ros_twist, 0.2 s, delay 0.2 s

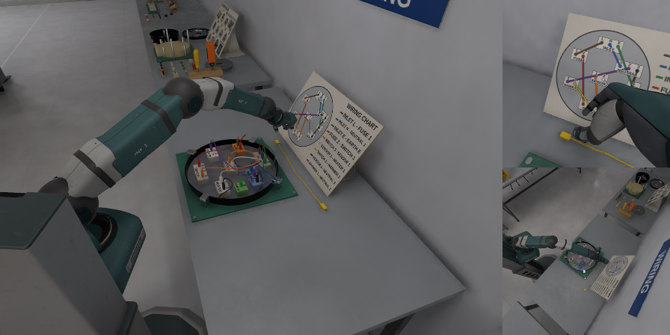R 709 -467 95, 47 16 -87, 32 -95 0, 16, tips 14 25 124, 15 69 125, 6 44 74. Base. Camera -340 -405 766, 76 5 -65, 6 -100 0

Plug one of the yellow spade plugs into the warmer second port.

twist: {linear: {x: 0.015, y: 0.003, z: -0.074}, angular: {x: -0.02, y: 0.00, z: 0.00}}
gripper: {position: 0.015}
thumb: {thumb_x: 0.000, thumb_y: 0.000, thumb_z: 0.000}
index: {index_x: 0.000, index_y: 0.000, index_z: 0.000}
middle: {middle_x: 0.000, middle_y: 0.000, middle_z: 0.000}
cmd_vel: {linear: {x: 0.000, y: 0.000}, angular: {z: 0.00}}
